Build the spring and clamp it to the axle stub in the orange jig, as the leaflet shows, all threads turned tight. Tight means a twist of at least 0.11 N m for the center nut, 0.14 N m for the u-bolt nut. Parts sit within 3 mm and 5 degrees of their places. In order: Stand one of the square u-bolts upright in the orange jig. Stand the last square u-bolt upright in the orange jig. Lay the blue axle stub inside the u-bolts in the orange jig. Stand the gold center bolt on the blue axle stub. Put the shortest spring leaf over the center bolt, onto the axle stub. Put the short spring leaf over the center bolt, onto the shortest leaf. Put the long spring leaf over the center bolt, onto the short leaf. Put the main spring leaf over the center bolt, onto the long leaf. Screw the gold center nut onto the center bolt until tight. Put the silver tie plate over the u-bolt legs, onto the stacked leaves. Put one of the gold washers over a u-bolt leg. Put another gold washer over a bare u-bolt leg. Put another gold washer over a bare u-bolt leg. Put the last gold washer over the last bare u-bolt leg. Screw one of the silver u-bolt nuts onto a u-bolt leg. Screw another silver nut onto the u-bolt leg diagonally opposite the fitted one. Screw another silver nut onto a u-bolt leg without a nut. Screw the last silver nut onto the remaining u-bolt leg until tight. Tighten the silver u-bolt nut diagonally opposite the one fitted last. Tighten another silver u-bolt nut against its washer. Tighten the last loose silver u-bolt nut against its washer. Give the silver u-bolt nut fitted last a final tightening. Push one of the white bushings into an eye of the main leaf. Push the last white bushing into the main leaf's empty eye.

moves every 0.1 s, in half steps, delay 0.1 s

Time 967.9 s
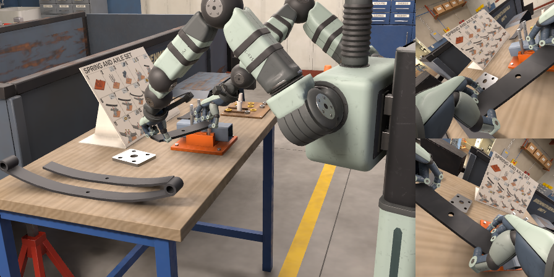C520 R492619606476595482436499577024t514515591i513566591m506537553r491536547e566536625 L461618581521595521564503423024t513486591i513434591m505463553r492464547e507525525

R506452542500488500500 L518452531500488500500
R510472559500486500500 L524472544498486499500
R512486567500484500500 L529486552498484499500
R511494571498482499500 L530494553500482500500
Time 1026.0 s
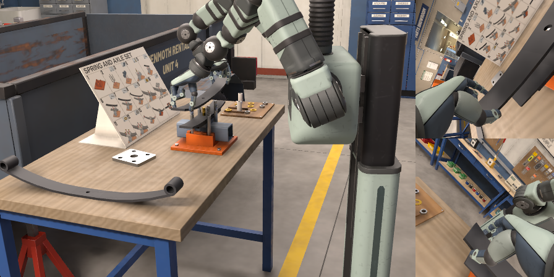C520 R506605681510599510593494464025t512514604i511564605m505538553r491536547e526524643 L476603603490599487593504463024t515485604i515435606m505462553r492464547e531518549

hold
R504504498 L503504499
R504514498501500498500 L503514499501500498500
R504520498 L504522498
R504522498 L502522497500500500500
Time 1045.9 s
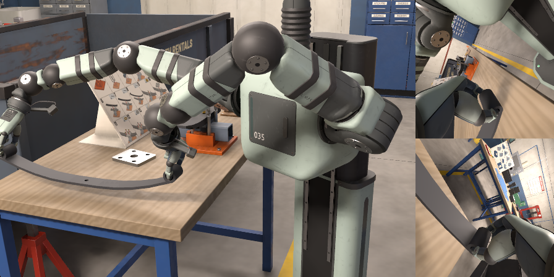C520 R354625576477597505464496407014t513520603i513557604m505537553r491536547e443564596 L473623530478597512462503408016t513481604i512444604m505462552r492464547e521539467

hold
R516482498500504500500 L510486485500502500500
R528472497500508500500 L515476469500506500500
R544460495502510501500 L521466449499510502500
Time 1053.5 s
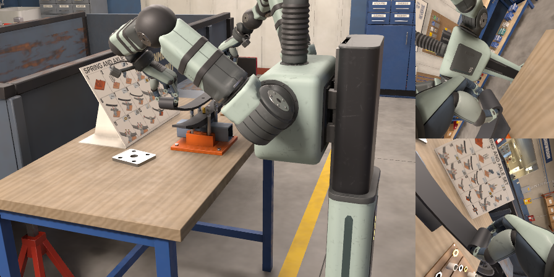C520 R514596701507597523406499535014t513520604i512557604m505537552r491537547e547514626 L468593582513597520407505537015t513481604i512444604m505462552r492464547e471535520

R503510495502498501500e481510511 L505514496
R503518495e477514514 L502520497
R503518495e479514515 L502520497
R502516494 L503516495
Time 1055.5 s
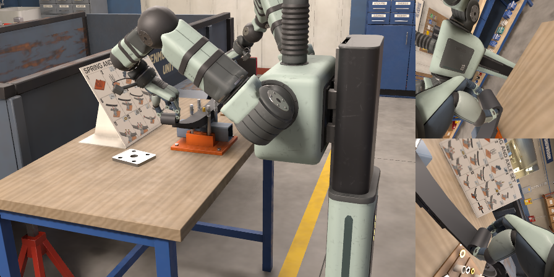C520 R514607702507597524406498534014t513520604i512557604m505537552r491537547e541517631 L468605583513597520407504537015t513481604i512444604m505462552r492464547e471536524

hold
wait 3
R502498497t500512497i502489498 L502500497t500488497i502511497
Rt501500500i500499500 Lt500499500i500501500
R502496494499500502500t500499500i500501500 Lt500501500i500500501
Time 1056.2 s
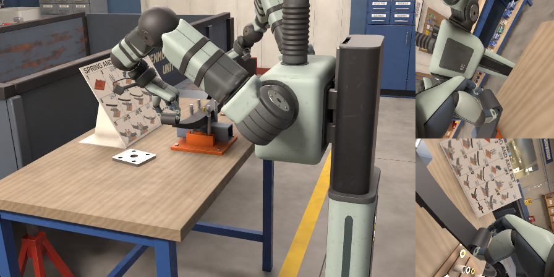C520 R514607702506597524406498534015t513520604i513558604m505537552r491537547e541518632 L468605582512597520407504537016t512481603i513443604m505462552r492464547e471536524

Rt500499500 L502500497500500500500t500501500i500500501
R502498497500500500500 Li500501500
Rt500500499i500499500 Lt500501500i500500499
Rt500496500i500504500m500500501 Lt500504500i500496499
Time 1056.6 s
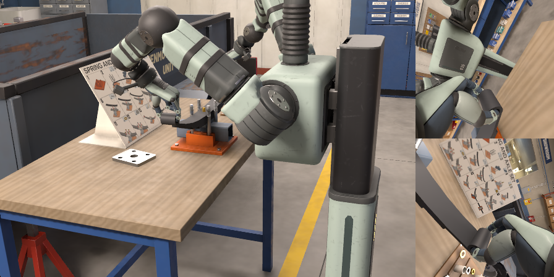C520 R514607701506597523406497534018t512518604i512560604m505537552r491537547e542518632 L468605582512597520407504537020t512484604i512441605m505462552r492464547e471536525

Rt500491501i500510501m500499505r500499504 Lt500509501i500489500m500501504r500501504
Rt501486501i501516501m500499507 Lt500512500i500486500m500502506
Rt500489501i500512501m500499507r500499504 Lt500510501i500488501m500500506r500501504
Rt500494500i500506500m500500505r500499504 L501498498t500505500m500500505r500501505
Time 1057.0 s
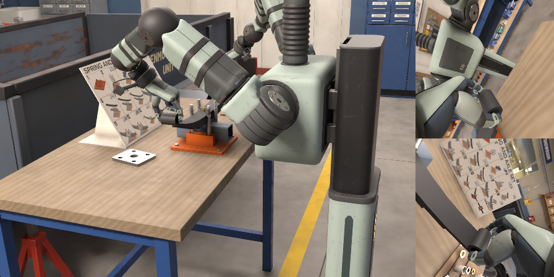C520 R514607701506597523406498534030t512510604i512569605m505536556r491536550e542518632 L468605582512597520407504537031t512491604i512432605m505463555r492465549e471536525

Ri500501500m500500503r500499504 Lm500500504
Rr500499504 Lm500501504r500501504
Rm500500501
R502486497 L500490496m500500501
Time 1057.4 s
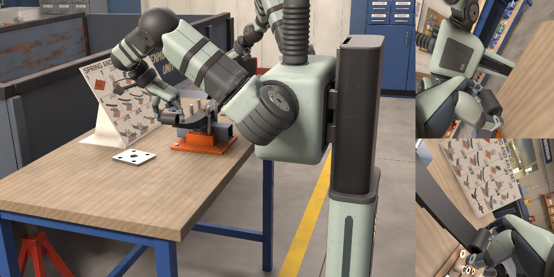C520 R514607701506597523406498534039t513504604i512575605m505536561r492534555e542518632 L468605582512597520407504537039t512496604i512425606m505464562r492466555e471536525

R502468497 L502472494500498500500
R502450497e501490477 L495456485500488500500
R500442496e490494475 L487450468499472502500
R497448498e489498481 L479458451498456503500
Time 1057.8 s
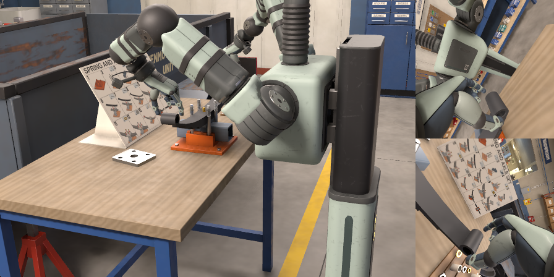C520 R514600702506597523406498534039t513504604i512575606m505536562r492534555e542516629 L467599581511597521405504531039t512496604i512425606m505464562r492467555e471534521

R493468500497498501500e495500497 L474472441496446502500
R481486507492494505500 L472486439496440500500
R463496517487490506500 L472496439496438500500
R446502525480486506500 L471502438496438500500
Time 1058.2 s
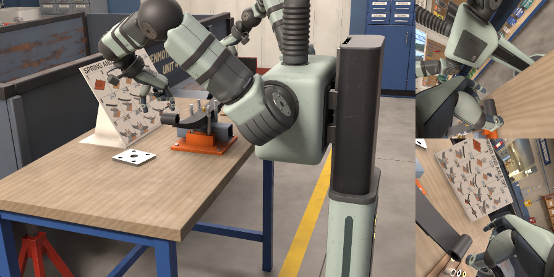C520 R510594702503598520405497531039t513504604i512575606m505536562r492534555e542516628 L461594569501598521400503491039t512496604i512425606m505464562r492467555e474528505

R433508530474484507500 L471502438496440500500
R437522528476484508500 L471504438494440498500
R454540520482488505500 L471504438494438498500
R472546510491492503500 L471504438496438500500
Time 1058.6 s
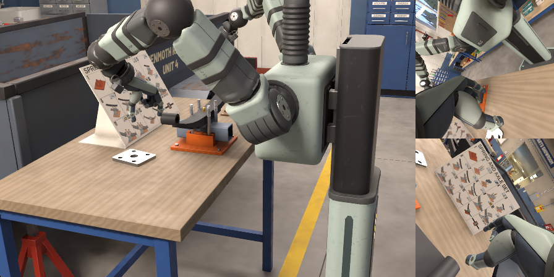C520 R498597708498600504403497522039t513504604i512575606m505536562r492534555e544523644 L455594557495598517412503453039t512496604i512425606m505464562r492467555e480525489

R489538502 L472502437497440498500e533502438
R499522497499500502500 L470502436495440497500e531506441
R500508496 L470504436496438495500e534504448
L474504445498446496500e529502459
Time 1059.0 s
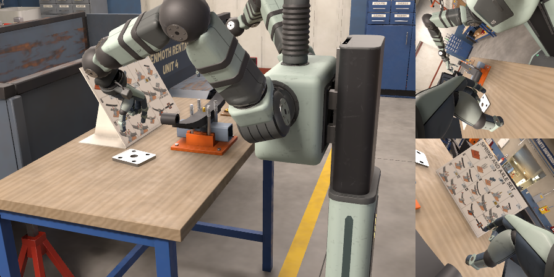C520 R495605709496600499402497519039t513504604i512575606m505536562r492534555e543529651 L448596542490599510447503416039t512496604i512425606m505464562r492467555e488525476

L481502464498462499500e513514461
L486502477498474499500e493548441
L489500476498478499500e487558439
R501498498 L490500472498478499500e491548454
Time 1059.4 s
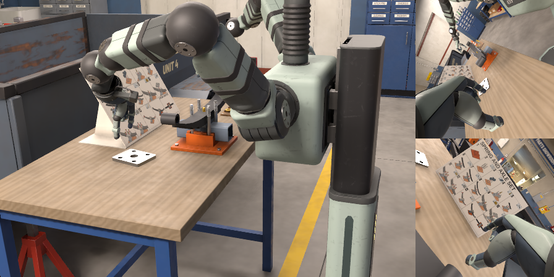C520 R494605709496600499402497519039t513504604i512575606m505536562r492534555e543529651 L444596535490599506472503404039t512496604i512425606m505464562r492467555e491530465

L488500471498472499500e493544460
L481502459498458496500e492564450
L472502444499444494500e494576446
L467504436499438494500e497576453
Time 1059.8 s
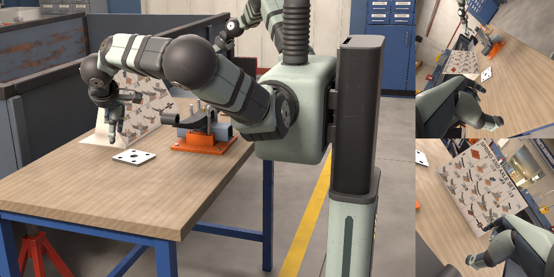C520 R494605709496600499402497519039t513504604i512575606m505536562r492534555e543529651 L440597527491600503498503400039t512496604i512425606m505464562r492467555e490542453

L467504436499438494500e499564464
L469506437499438494500e498558473
L470504440499440494500e496552481
L471504441500440496500e494548487
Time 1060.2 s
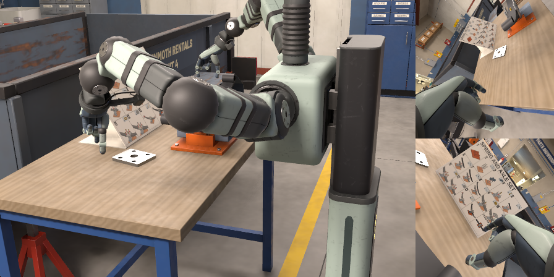C520 R494605709496600499402497519039t513504604i512575606m505536562r492534555e543529651 L432598514495600500542503409039t512496604i512425606m505464562r492467555e490557445

L472504444500444496500e497536491
L476502452500454496500e496524495
L482502462501464498500e496516500
L488500474500474500500
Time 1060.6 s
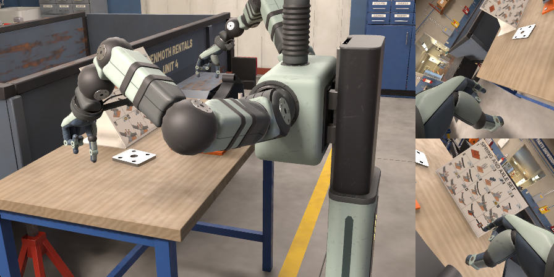C520 R494605709496600499402497519039t513504604i512575606m505536562r492534555e543529651 L427599503498600501573501431039t512496604i512425606m505464562r492467555e489566442

L494500484500484500500
L497498493500492500500
hold
hold
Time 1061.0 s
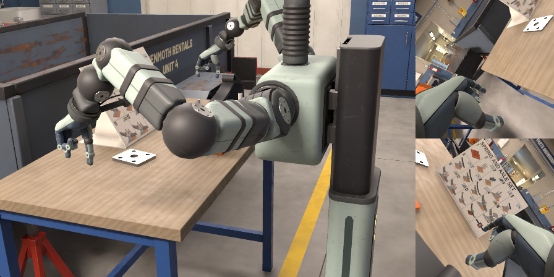C520 R494605709496600499402497519039t513504604i512575606m505536562r492534555e543529651 L425599500499600501580502440039t512496604i512425606m505464562r492467555e489567442

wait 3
R503500502 L502498504
R502502504
hold
hold
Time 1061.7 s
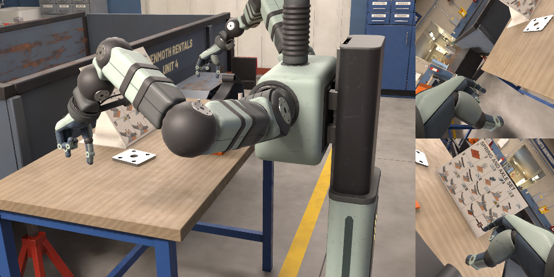C520 R494605709496600499402497519039t513504604i512575606m505536562r492534555e543530651 L425599500499600501580502440039t512496604i512425606m505464562r492467555e489567442

hold
hold
R503488499e496492500 L503490499e497490501
R503472499e496476500 L503474499e497474501
R501458498e498462499 L503458499e496460502
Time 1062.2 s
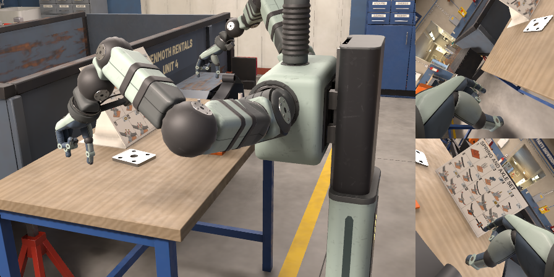C520 R494605709496600499402497520039t513504604i512575606m505536562r492534555e543529651 L425598500499600501580501440039t512496604i512425606m505464562r492467555e489566442

R503454499e500458500 L503454499e498454503
R503458499e499458502 L503456499e499454502
R503470499e496466502 L503468499e500464500
R501486498 Le499482502
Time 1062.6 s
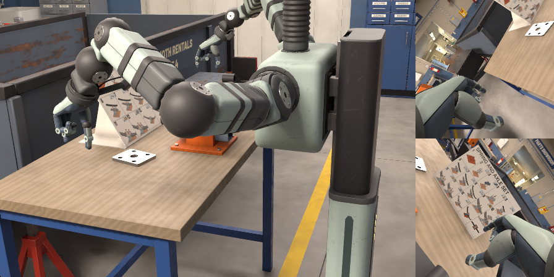C520 R494596709496600499402497519039t513504604i512575606m505536562r492534555e543520651 L425590500499600501580501440039t512496604i512425606m505464562r492467555e489557442

hold
hold
hold
L503496499
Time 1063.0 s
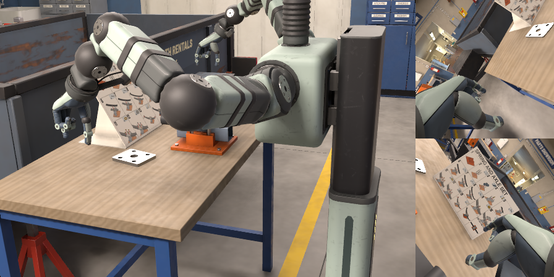C520 R494594709496600499402497519039t513504604i512575606m505536562r492534555e543518651 L425588500499600500580501440039t512496604i512425606m505464562r492467555e489555442

B500499500
B497492500
B493479501
B489465502
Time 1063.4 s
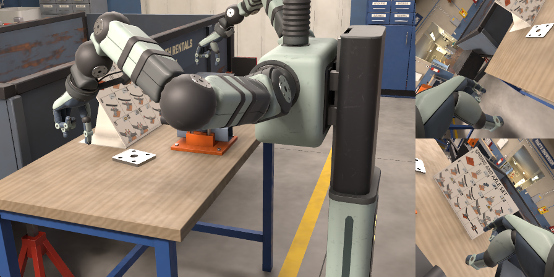C520 R494594709496600499402497519039t513504604i512575606m505536562r492534555e544518652 L425587501499600501580502440039t512496604i512425606m505464562r492467555e490555443

B486454503
B483446503
B481442503
B481442503
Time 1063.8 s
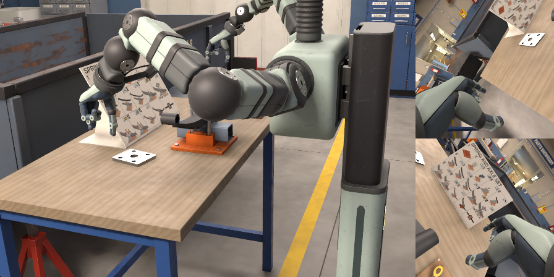C520 R506594725496600499402497519039t513504604i512575606m505536562r492534555e555519667 L438587515498600500580502440039t512496604i512425606m505464562r492467555e503555457

B483446503
B485452503
B488462502
B492474501
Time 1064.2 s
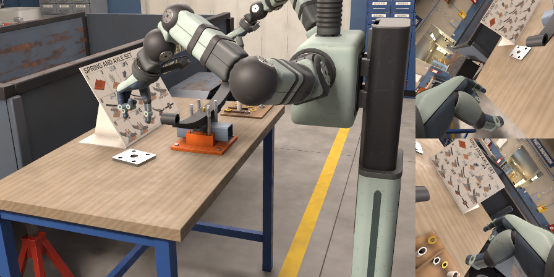C520 R520594743496600499402496518039t513504604i512575606m505536562r492534555e569518685 L454587533498600500581502441039t512496604i512425606m505464562r492467555e519555475

B496488500
hold
hold
hold
